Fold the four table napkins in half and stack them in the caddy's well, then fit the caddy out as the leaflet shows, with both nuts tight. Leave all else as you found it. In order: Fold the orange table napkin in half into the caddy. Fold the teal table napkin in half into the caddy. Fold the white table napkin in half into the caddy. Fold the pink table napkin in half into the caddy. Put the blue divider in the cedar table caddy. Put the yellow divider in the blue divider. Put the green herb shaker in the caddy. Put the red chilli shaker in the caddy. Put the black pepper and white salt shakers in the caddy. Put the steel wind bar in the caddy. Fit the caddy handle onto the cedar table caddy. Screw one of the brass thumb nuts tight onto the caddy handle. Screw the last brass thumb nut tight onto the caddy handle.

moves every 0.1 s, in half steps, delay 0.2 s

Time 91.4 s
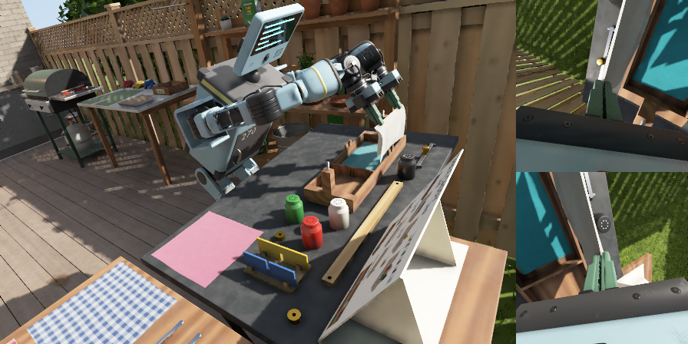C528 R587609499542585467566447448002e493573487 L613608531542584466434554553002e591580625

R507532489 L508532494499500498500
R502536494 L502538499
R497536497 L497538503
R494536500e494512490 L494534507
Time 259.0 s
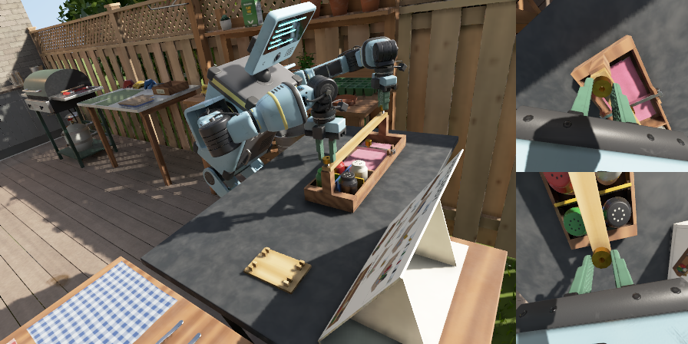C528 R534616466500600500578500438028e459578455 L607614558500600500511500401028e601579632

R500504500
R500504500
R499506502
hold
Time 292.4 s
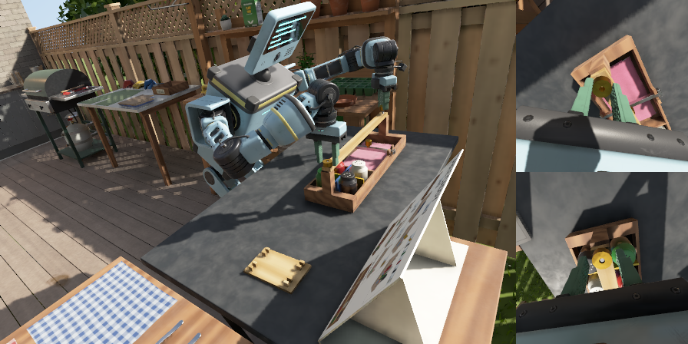C528 R534619466499600501422499563043e466597455 L607614558500600500511500401028e601578632

R500500500500490500500
R500500500500454500500
R500500500500418500500
R500500500500402500500
R500500500500400500500
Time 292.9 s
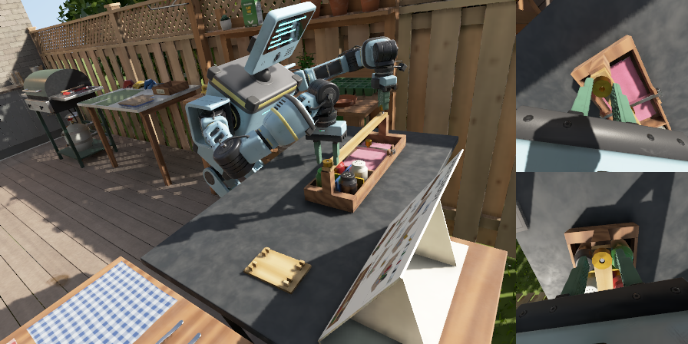C528 R534619466499600500407499536043e466597455 L607614558500600500511500401028e601578632

R500500500500400500500
R500500500499398502500
R498500499499398502500
R500500500500400500500
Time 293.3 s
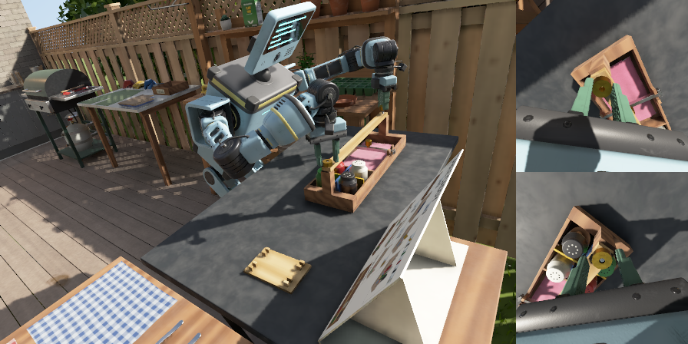C528 R534619466499600500407499462043e466596455 L607614558500600500511500401028e601578632

R500500500500400500500
R500500500500400500500
R500500500500400500500
R500500500500398500500
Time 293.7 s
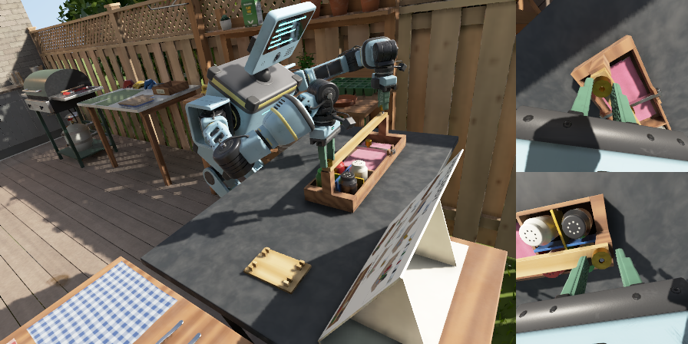C528 R534619466500600499457499410043e465597455 L607614558500600500511500401028e601578632

R500500500500400500500
R500500500500400500500
R501500498499400502500
R502500501499398502500
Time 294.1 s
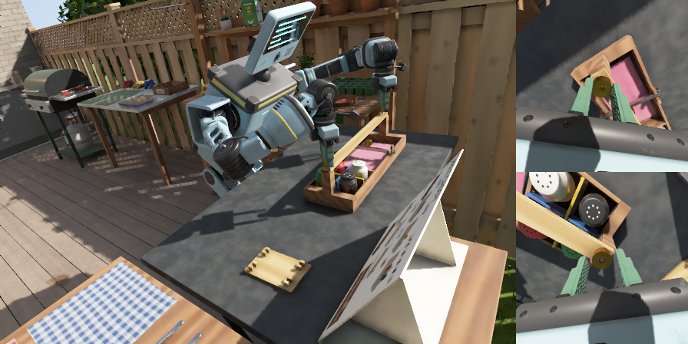C528 R534619466500600500530499405043e465597455 L607614558500600500511500401028e601578632

R502500501500414500500
R500500500500452500500
hold
hold
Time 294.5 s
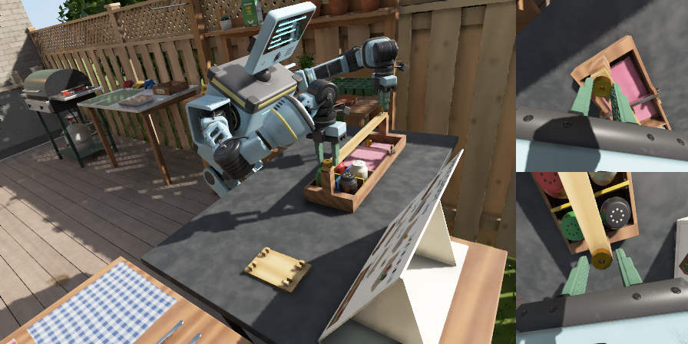C528 R535619466500600500577500437043e465597455 L607614558500600500511500401028e601578632

hold
hold
R499500502501500498497
R499500502501500498497
R498500499500500500497
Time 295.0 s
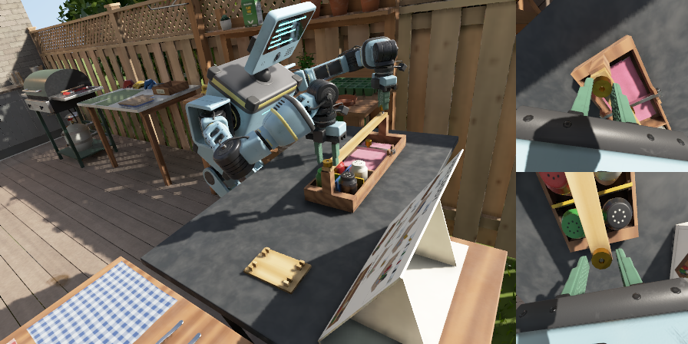C528 R535619466501600500578499437040e465597455 L607614558500600500511500401028e601578633

hold
R501500498500500500497
hold
R500500500500500500497
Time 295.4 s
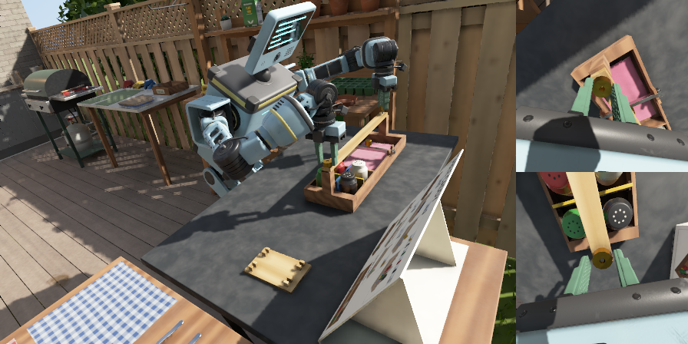C528 R534619466501600500578499437034e465597455 L607614558500600500511500401028e601578633

hold
R500500500500500500497
hold
R500500500500500500497
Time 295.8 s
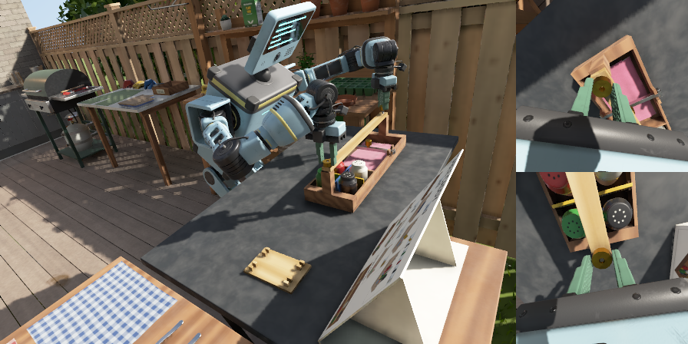C528 R534619466501600500578499437028e465597455 L607614558500600500511500401028e601578632

hold
R500500500500500500497
R500500500500500500497
R500500500500500500497
R500500500500500500497
R500500500500500500497
R500500500500500500497
R500500500500500500497
R500500500500500500497
R500500500500500500497
R500500500500502500497
R500500500500528500497
R500500500500560500497
R500500500500576500497
R500500500500580500500
